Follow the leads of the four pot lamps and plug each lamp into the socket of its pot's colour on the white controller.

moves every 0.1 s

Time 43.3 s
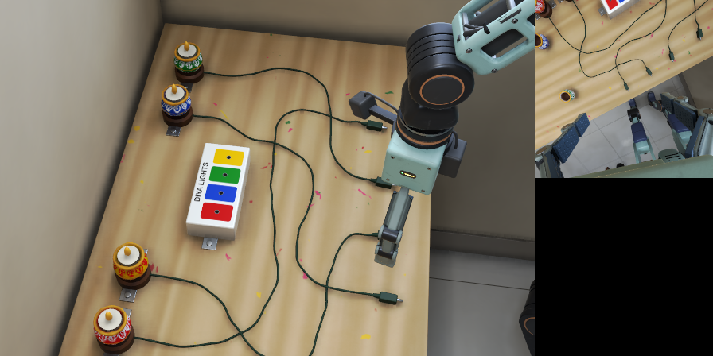C553 R539714397499600501538500593138e603583393

hold
B501498500
B504493500
B508486500
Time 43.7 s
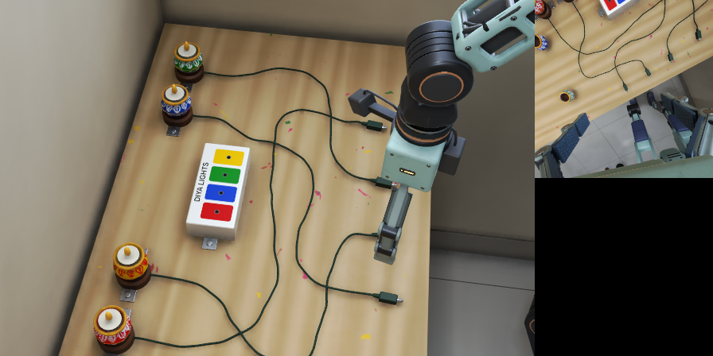C553 R539714399499600501538499593138e602583395

B513478500
B516473500
B518469500
B519467500
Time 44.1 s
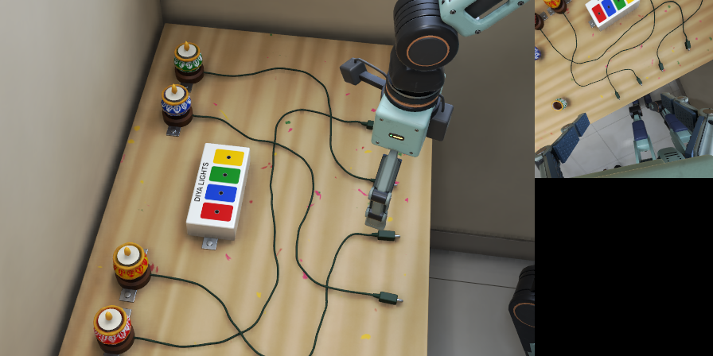C553 R537714413499600501538499593138e601583407

B519466500
B519468500
B517472500
B514476500
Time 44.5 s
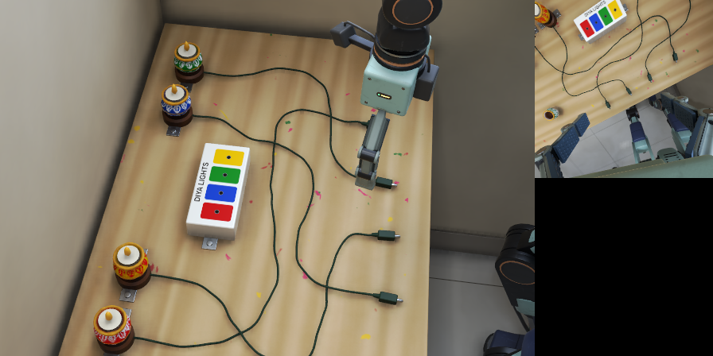C553 R535714428500600501538500593138e598583423

B510482500
B507488500
hold
hold
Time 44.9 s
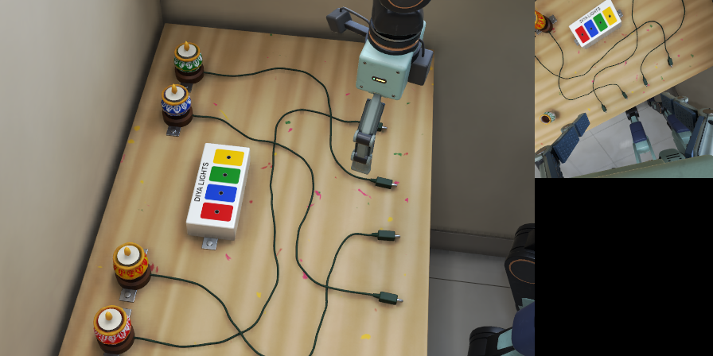C553 R534714433500600500538500593138e597583430

hold
hold
hold
R501505504500500499500
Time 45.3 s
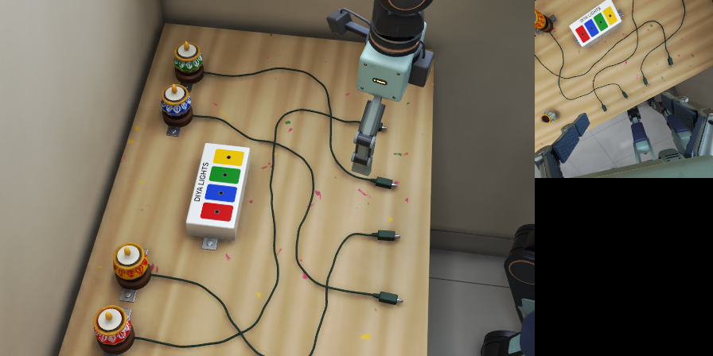C553 R534714433500600501537499593138e598583429

R502510507499500498493
R503515511498499494500
R504518513497498491478
R505522515495498487500
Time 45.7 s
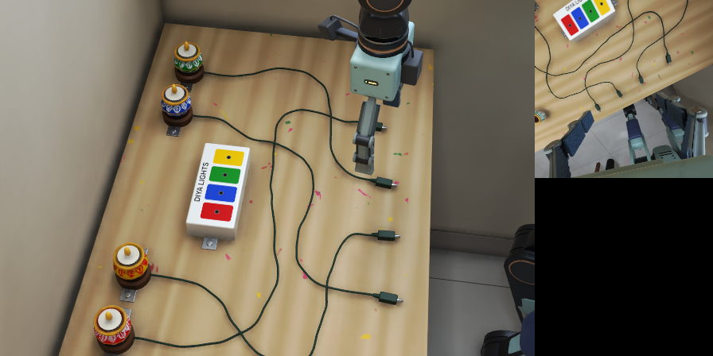C553 R536721438510599497536499593119e591587432

R505523515495498485475
R505525516495498484500
R505526516495498484474
R505526515495498485500
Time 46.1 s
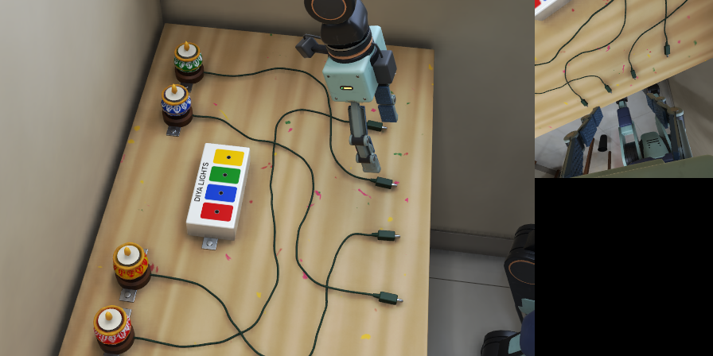C553 R538732445534594490533498595088e575600440

R505527514495498485475
R505527513495498485500
R504527513494498484475
R504527511494497484500
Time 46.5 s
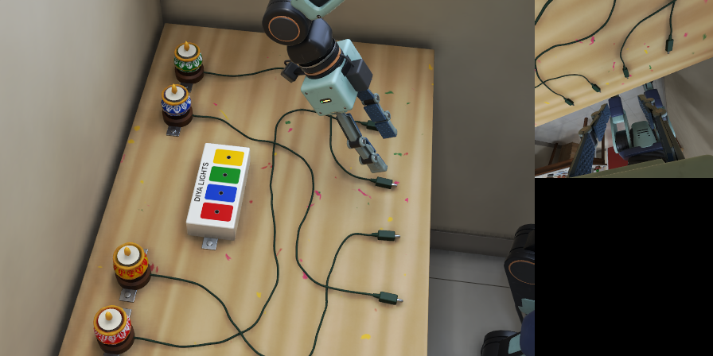C553 R540744451555582484529499596056e561619447

R504529510495497485486
R503529508497498489500
R503528507498499493500
R502523504499500497500
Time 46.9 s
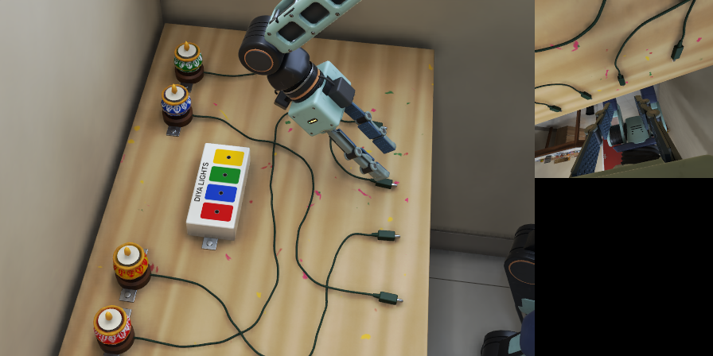C553 R541756454568571482527499596048e552640451

R500517502500500499500
R500509500
R500503500
hold
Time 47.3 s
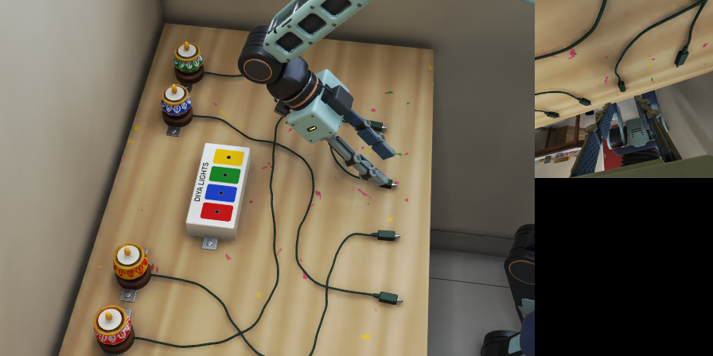C553 R541759454568571482526499596048e551645451

hold
R501503500500500501496
R502506501500500501487
R503511501
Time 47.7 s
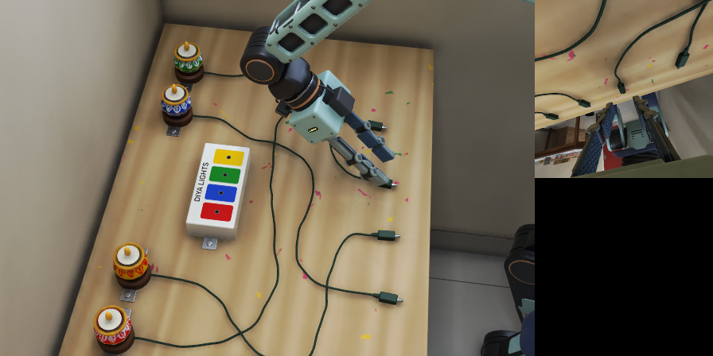C553 R542761455567572482526499596036e551645452

R503515502500499500486
R503516501
R502516501
R500513500500500501500
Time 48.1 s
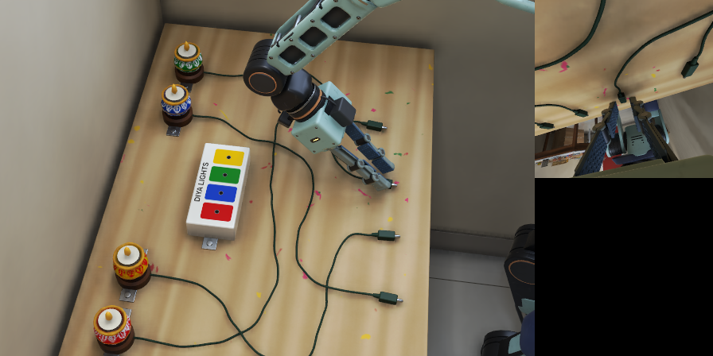C553 R543768455568571483526499597027e550650452

R500509500
R500504500
hold
hold
R500500500500500500473
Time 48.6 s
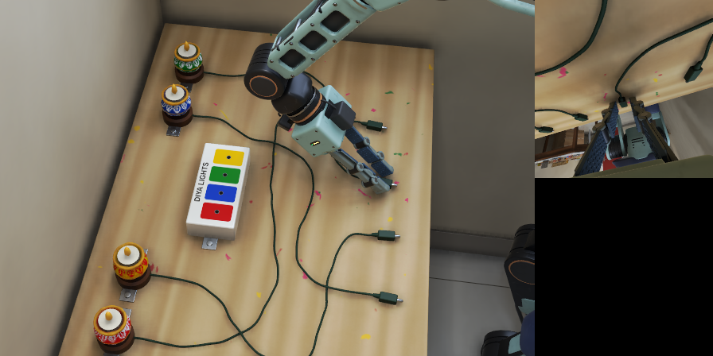C553 R543769455567572483526499597027e550652452

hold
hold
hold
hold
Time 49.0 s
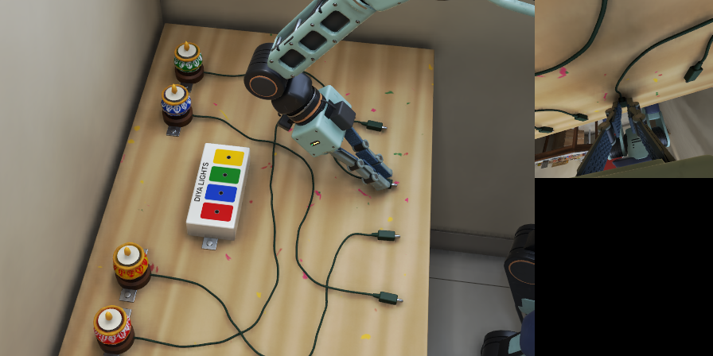C553 R543769455567572483526499597013e550652452

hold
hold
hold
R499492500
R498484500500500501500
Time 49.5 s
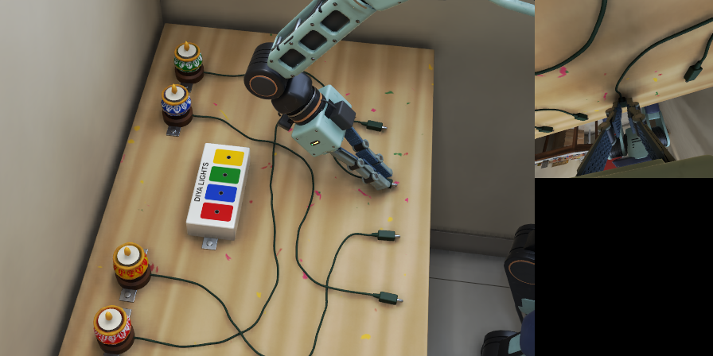C553 R543768455567572483526499597013e550651452

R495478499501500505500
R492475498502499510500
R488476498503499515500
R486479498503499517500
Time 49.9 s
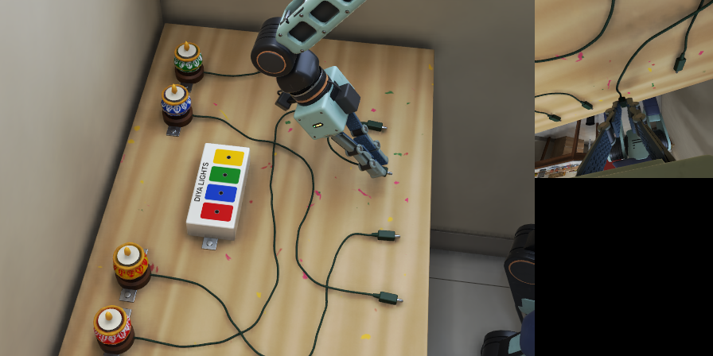C553 R539758455557581485525500597014e554634451

R483483498503499518500
R481485498504499518500
R480487498504499518500
R480488497504499518500
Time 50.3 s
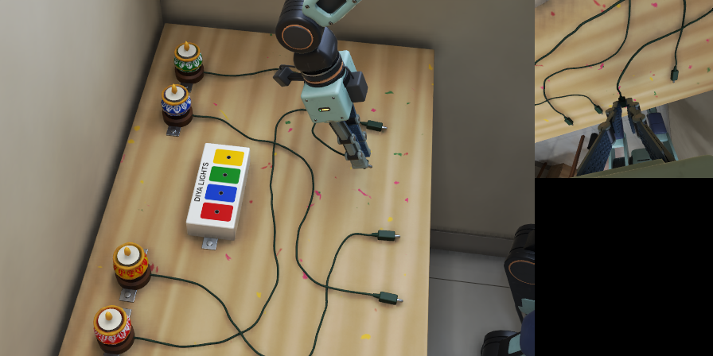C553 R532752454533594491523502597013e562617448

R478490497504499519500
R477491498504499519500
R477493498504498518500
R476495498504498518500
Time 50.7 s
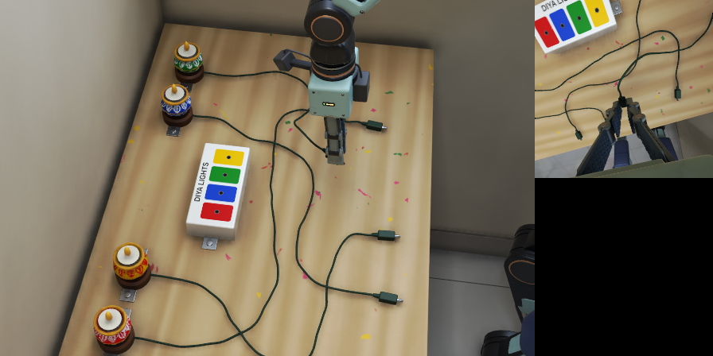C553 R522748452506600497520502598013e569607445

R476496498503499519500
R476497498503499519500
R476498499504499519500
R475499499504499518500
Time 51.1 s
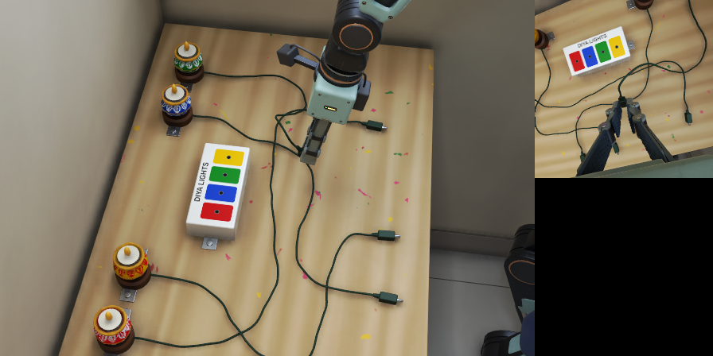C553 R511746451478598502518502598013e572603443

R475500499504499518500
R476501499504499518500
R476502499504499519500
R476503500504499519500
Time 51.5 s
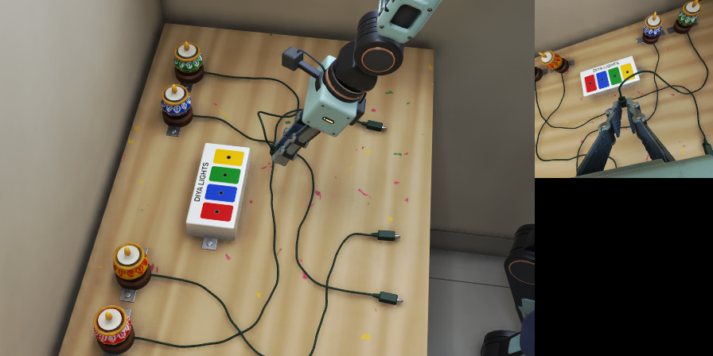C553 R501747451452588507515501599013e569605441

R476505500504499519500
R475506501504499518500
R471509501503499515500
R468512502502499510500
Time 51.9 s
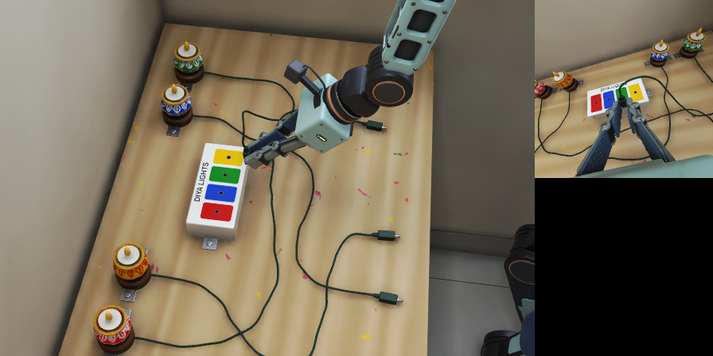C553 R489749451432572510513499599013e562615440

R474511502501500505500
R482509502
R491505501500500501500
hold
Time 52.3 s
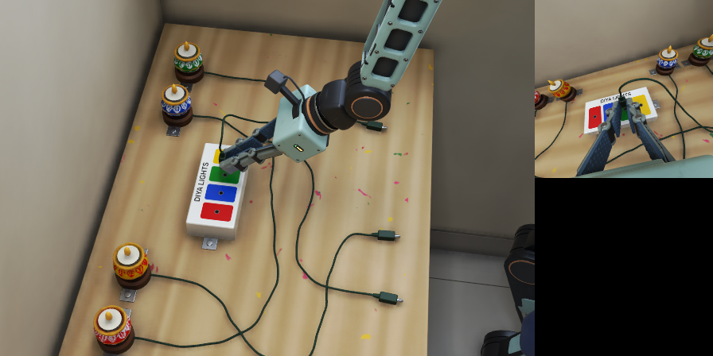C553 R481754451428569510513499599013e557622440

R500499500
hold
hold
hold
R501501499
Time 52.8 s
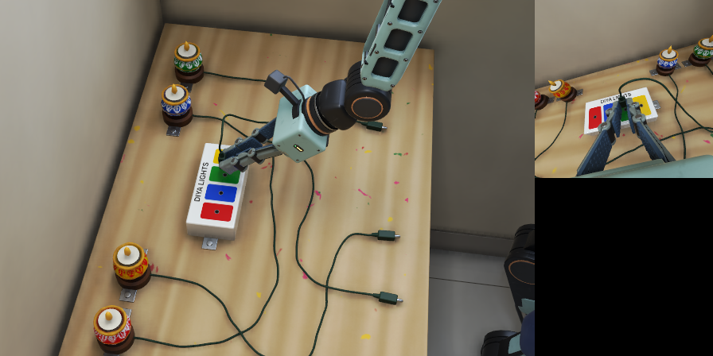C553 R481753451428569510513499599013e557622441

R502503499501500501500
R502505499
R501506499
R500505499500500501500
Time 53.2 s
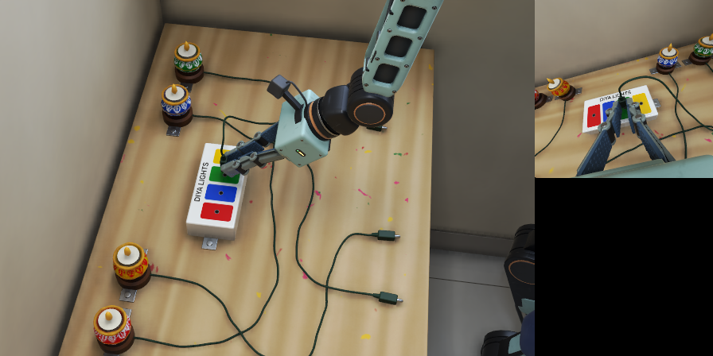C553 R482755451427568511513499599013e556623440

R500504499
R500504499500500500500
R500504500
R501506500
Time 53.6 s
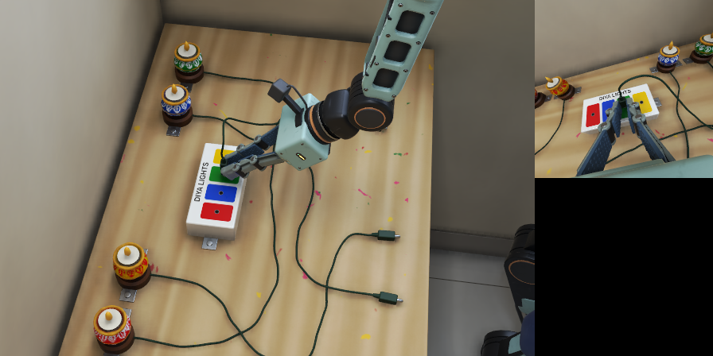C553 R482757451427567511513499599013e555625440

R502509500500500499500
R502511500500500498500
R503514499
R503516499499500497500
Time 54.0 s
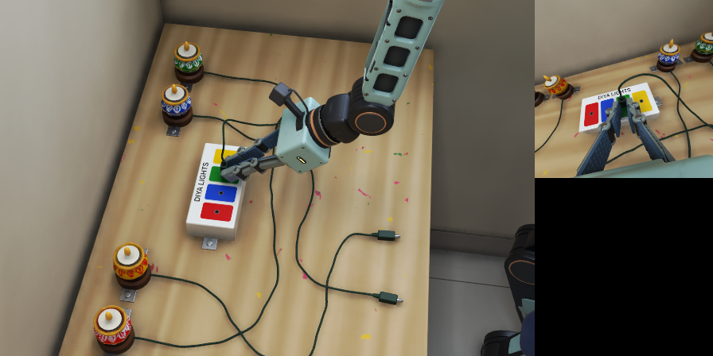C553 R482759451426567511513498599013e554627440

R504517499499500496500
hold
hold
R503512500
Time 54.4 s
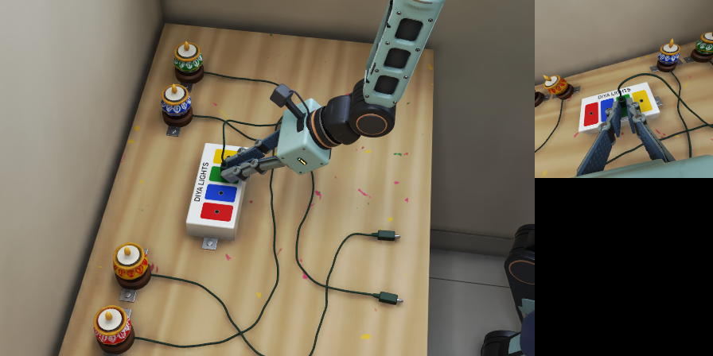C553 R482759451426566511513498599013e554628440

R502508500499500496500
R501503500500500497500
R500499500500500498500
R500498500
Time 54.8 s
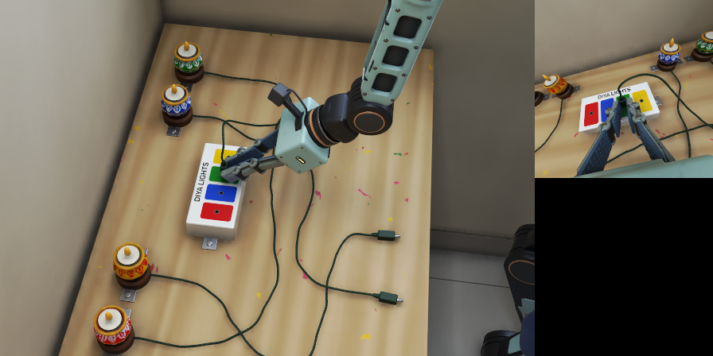C553 R481759451427568511513498599013e555627440

hold
R501498500
hold
R500500500
hold
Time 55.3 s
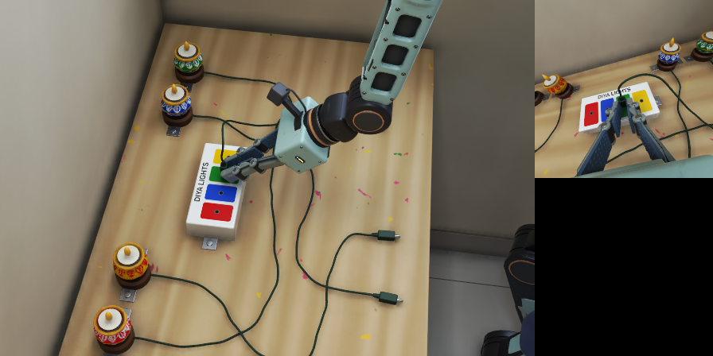C553 R481759451427568511513498599013e555627440

hold
hold
R500500500500500500514
hold
hold
